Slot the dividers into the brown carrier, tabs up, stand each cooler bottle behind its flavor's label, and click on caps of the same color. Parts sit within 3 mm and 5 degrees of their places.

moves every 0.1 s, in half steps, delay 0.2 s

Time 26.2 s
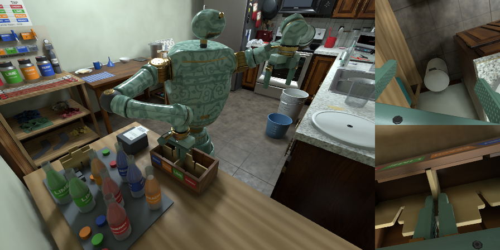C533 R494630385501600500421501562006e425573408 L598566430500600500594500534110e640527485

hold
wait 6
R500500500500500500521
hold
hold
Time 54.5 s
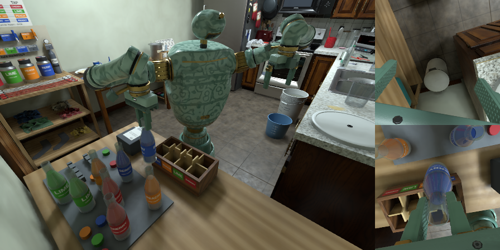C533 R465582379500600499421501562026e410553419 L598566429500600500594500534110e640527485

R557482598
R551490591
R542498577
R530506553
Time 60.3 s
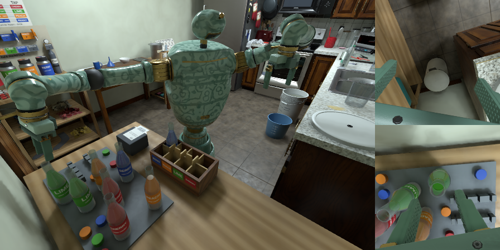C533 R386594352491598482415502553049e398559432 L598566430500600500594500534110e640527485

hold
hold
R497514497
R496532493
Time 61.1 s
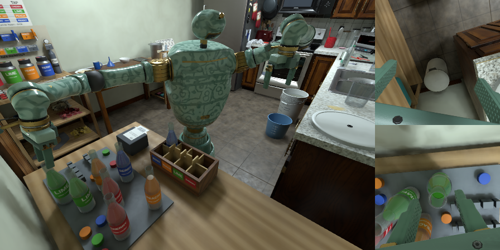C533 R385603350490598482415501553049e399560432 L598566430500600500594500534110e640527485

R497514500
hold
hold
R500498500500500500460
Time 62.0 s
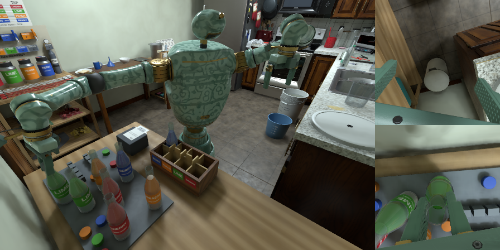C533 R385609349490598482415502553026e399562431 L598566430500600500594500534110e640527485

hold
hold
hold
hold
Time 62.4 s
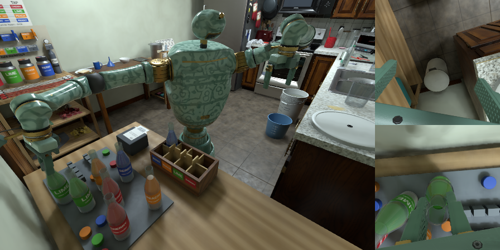C533 R385609349491598481415502553026e399562431 L598566430500600500594500534110e640527485

hold
R500482503
R501464507
R509442529
R517426557
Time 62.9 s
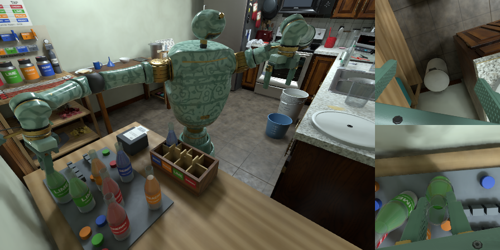C533 R384607349490598482415501553026e399562431 L597566429500600500594500534110e640527485

R520432582
R525450597
R533464601e463506586
R546468597e471512574
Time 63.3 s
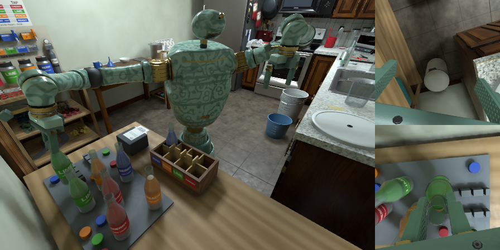C533 R388594363489598481415501553026e393560441 L598566430500600500594500534110e640527485

R564472587
R579474574
R592476558
R601476545
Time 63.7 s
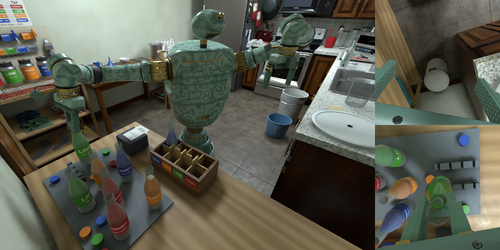C533 R398588382489598481415501553026e387562457 L597566430500600500594500534110e640527485

R609478533
R610480524
R612482517
R613482512
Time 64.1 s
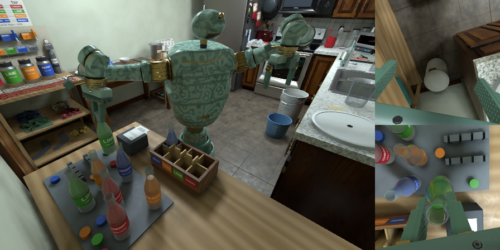C533 R420584391489598481415501553026e387561457 L598566430500600500594500534110e640527485

R613484506
R612484502
R615484499e554474409 Le500500500
R615486496e564464411
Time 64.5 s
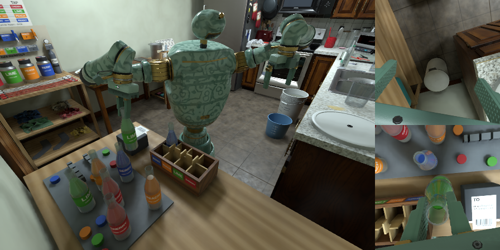C533 R443582393489598482415501553026e392558442 L598566430500600500594500534110e640527485

R613484493e570456419 Le500500500
R614488495e577454427
R614488492e585454433
R614488492
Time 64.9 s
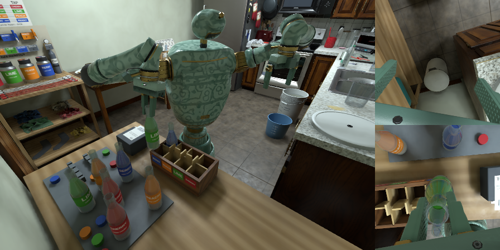C533 R467579392490598482415501553026e405552424 L598566430500600500594500534110e640527485

R613490493e595470442
R610492493e598474451
R598500495e590484460
R585506496
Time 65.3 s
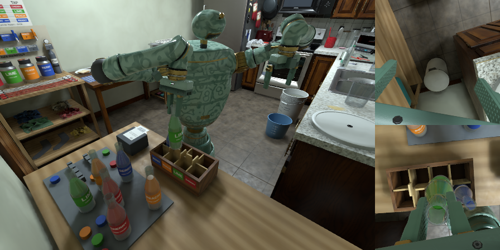C533 R490578390490598482415501553026e424544410 L598566429500600500594500534110e640527485

R557508496
R531510500
R514504501
R504500502
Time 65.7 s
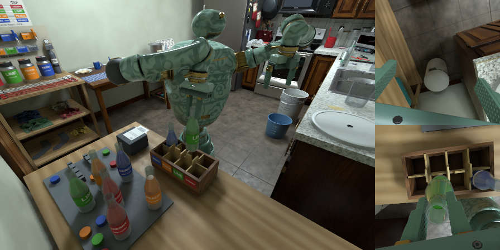C533 R506580389490598482415501553026e440542403 L598566429500600500594500534110e640527485

hold
hold
R500508503
R498520501
R498530501
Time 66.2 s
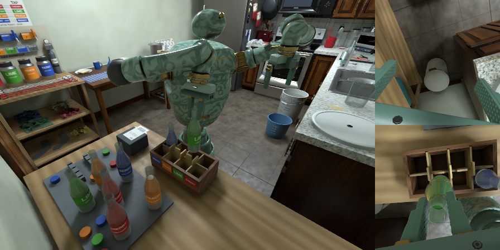C533 R507580389490598482415501553026e441543403 L598566429500600500594500534110e640527485

R500536500
R500540500
R498544501
R498558501
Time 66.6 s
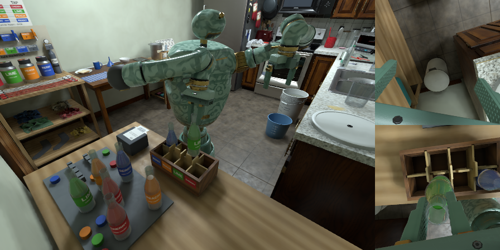C533 R507588389490598482415501553026e441549402 L598566429500600500594500534110e640527485

R500568503
R500564503
R500548503501500502500
R500530503
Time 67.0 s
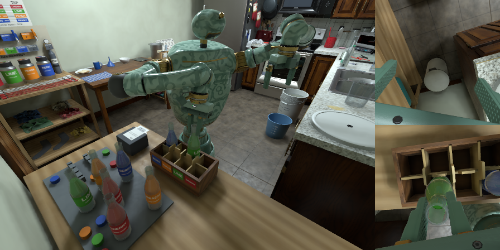C533 R507602389490598482415501553026e440558401 L598566429500600500594500534110e640527485

R498516501
R498506501
hold
hold
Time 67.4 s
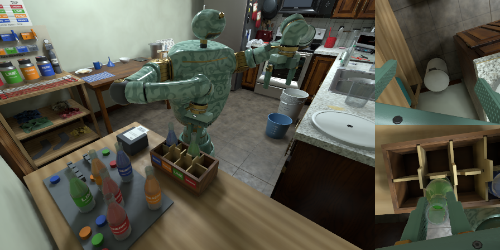C533 R507608389490598482415501553026e440560401 L598566429500600500594500534110e640527485

hold
R500496500
hold
hold
hold
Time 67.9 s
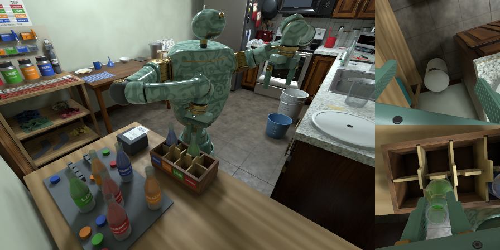C533 R507608389490598483415501553026e440561401 L598566429500600500594500534110e640527485

R500500503499500498522
hold
R498502501500500500500
hold
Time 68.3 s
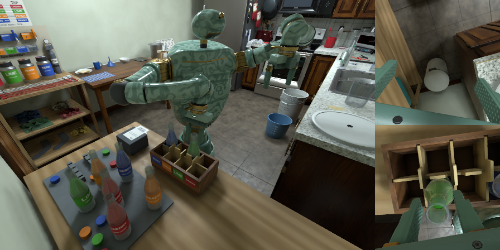C533 R507608389491598482415501553048e439561401 L598566430500600500594500534110e640527485

hold
R500488503
R500474503
R492458488502500499500
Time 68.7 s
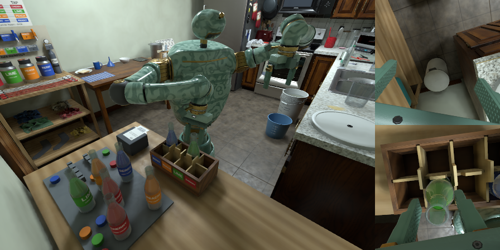C533 R507608389490598482415501553048e439561401 L598566430500600500594500534110e640527485

R483444467504502499500
R469452445506504498500
R457470428507504496500
R451486418509504495500
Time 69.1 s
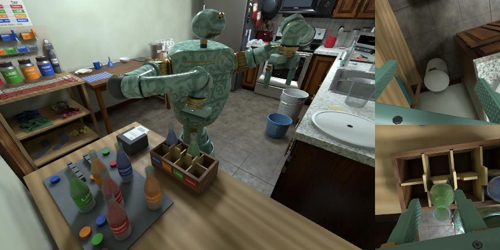C533 R504599384491598484416501554048e438556402 L598566430500600500594500534110e640527485

R449490415508506494500
R446494415506506495500
R443494417506506495500
R438494424506506495500
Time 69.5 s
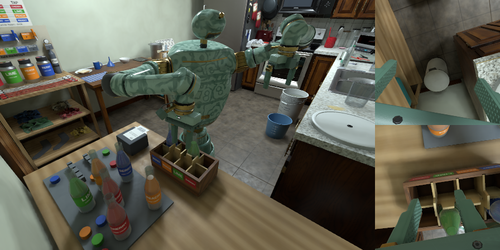C533 R494596366495599491418500557048e433554404 L598566430500600500594500534110e640527485

R430494431506506495500
R432494445506504495500
R437496459505504496500
R450498475503504497500
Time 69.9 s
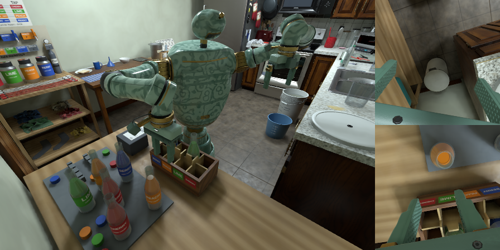C533 R479594349499600498420500560048e432552404 L598566429500600500594500534110e640527485

R467498489
R483498496
hold
hold
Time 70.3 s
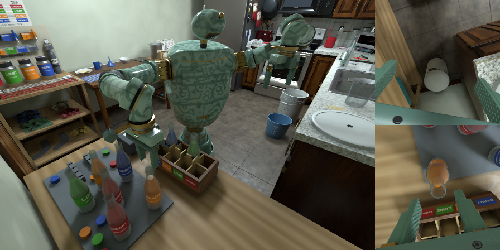C533 R471594346501600500421501562048e431552405 L598566430500600500594500534110e640527485

R500516500
R498534501
R498554501
R500562500
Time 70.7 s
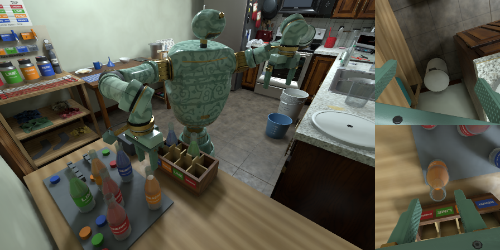C533 R471596345500600500421501561048e430553405 L598566430500600500594500534110e640527485

R500552500
R501532502
R500514503
hold
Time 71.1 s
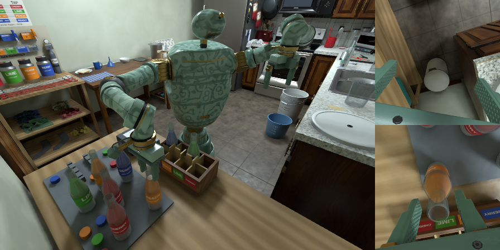C533 R471608345500600500421500562048e429559405 L598566429500600500594500534110e640527485

hold
R500498500500500500460
R500498500500500500460
R500498500500500500460
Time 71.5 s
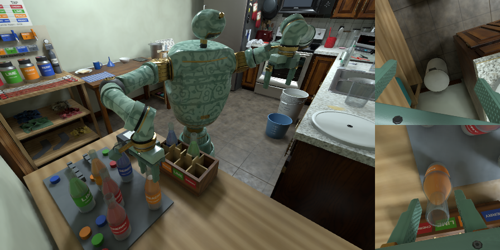C533 R471609345501600500421501562048e429560405 L598566430500600500594500534110e640527485

R501498502499500498490
R501498502500500500490
R500498500500500500490
hold
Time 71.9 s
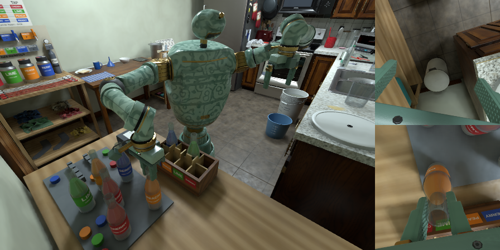C533 R471609345501600499421501562026e429560405 L598566430500600500594500534110e640527485

hold
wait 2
R500484503
R500466503
R502438512
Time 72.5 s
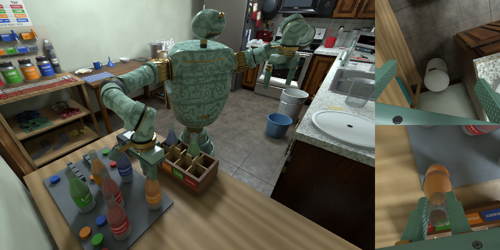C533 R471609345501600500421501562026e429560405 L598566430500600500594500534110e640527485

R504416523
R506412544
R509422566
R513438583
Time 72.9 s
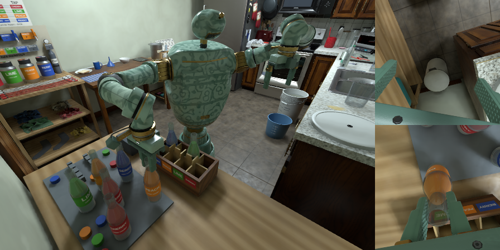C533 R471598347500600500421500562026e428554406 L598566429500600500594500534110e640527485

R518452592
R526462596
R532466596
R541468594
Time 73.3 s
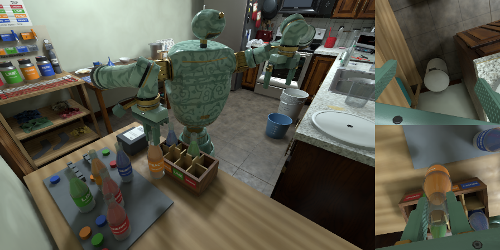C533 R474585364500600499421501562026e421549411 L598566429500600500594500534110e640527485

R548470590
R557476585
R560482580
R557492570
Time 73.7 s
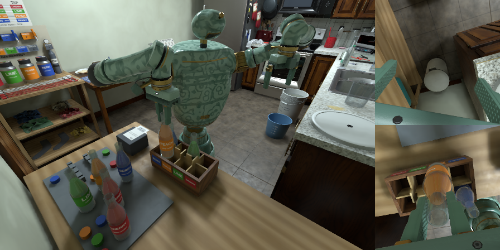C533 R483578385500600499421501562026e420547412 L598566430500600500594500534110e640527485

R545504556
R527512535
R513514518
R505508506
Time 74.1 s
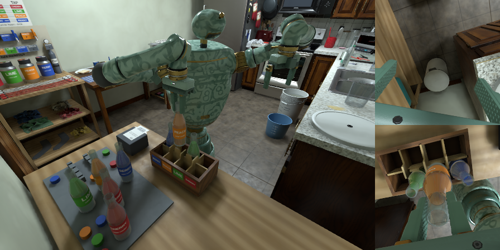C533 R493578398500600499421501562026e425547409 L598566430500600500594500534110e640527485

hold
hold
hold
R500508503
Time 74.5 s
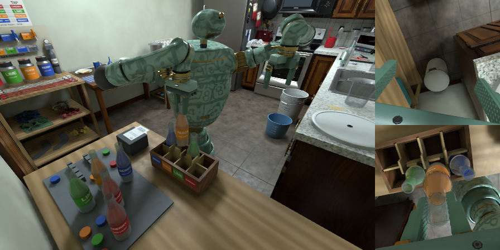C533 R495580400500600500421500562026e426549408 L598566429500600500594500534110e640527485

R500522503
R498532501
R497536500
R497540500
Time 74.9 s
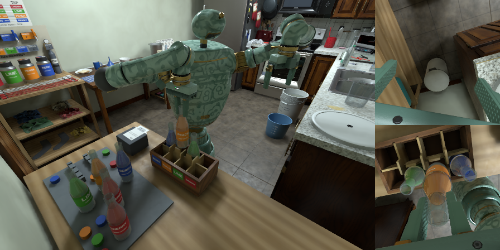C533 R495584400500600499421501562026e426551408 L598566430500600500594500534110e640527485

R498544501
R500558503
R498568501
R498564501
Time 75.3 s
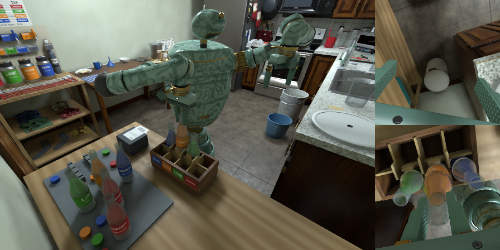C533 R495596399501600499421501562026e424558408 L598566430500600500594500534110e640527485

R500548500
R500530503
R500516503
R500506503
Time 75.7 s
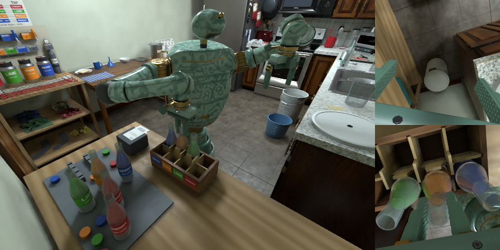C533 R495607399501600500421501562026e423564408 L598566429500600500594500534110e640527485

hold
hold
R500496500
hold
hold
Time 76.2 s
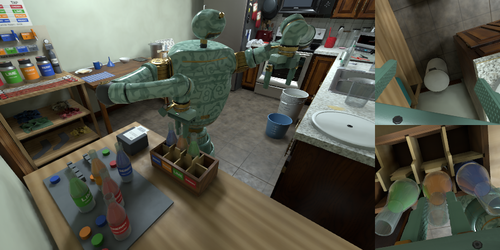C533 R495608399500600499421501562026e423565408 L598566430500600500594500534110e640527485

hold
R500500503500500500522
hold
hold
hold
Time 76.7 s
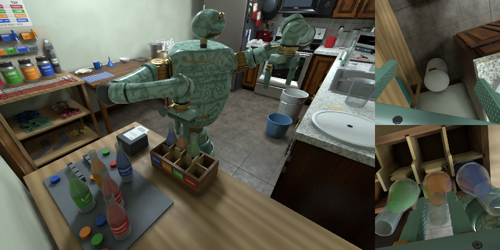C533 R495608399500600500421501562043e423565408 L598566430500600500594500534110e640527485

R500498500
R498488501
R498472501
R500444500
R499416498
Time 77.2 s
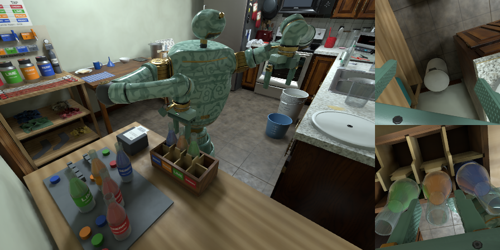C533 R495608399500600500421500562048e423564408 L598566430500600500594500534110e640527485

R489406483498496501500
R476410463495490504500
R460436437494486505500
R447466419490482506500
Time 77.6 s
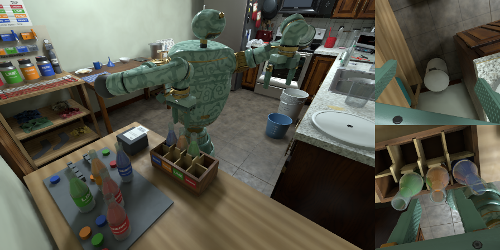C533 R494592398500600499421501561048e424556408 L598566430500600500594500534110e640527485

R441492409488480508500
R440506404488480508500
R440512404487480506500
R440512404487480506500
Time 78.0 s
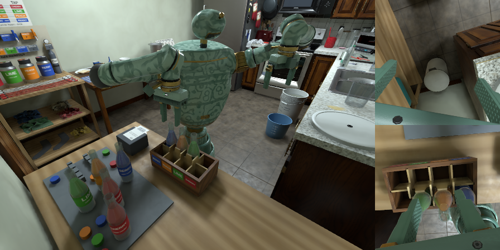C533 R484583382497600493414501550048e420548412 L598566430500600500594500534110e640527485

R438512403487480506500
R440512402485478505500
R441514403485478505500
R441514403485480505500
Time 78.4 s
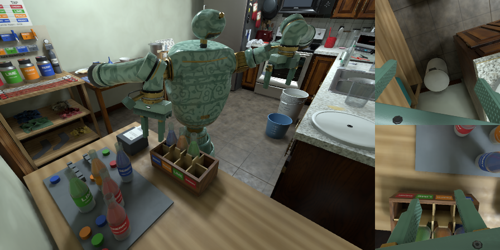C533 R471585361495599484407501537048e418549413 L598566430500600500594500534110e640527485

R442512405485480505500
R442514405484480503500
R447520413484482503500
R455526428487484503500
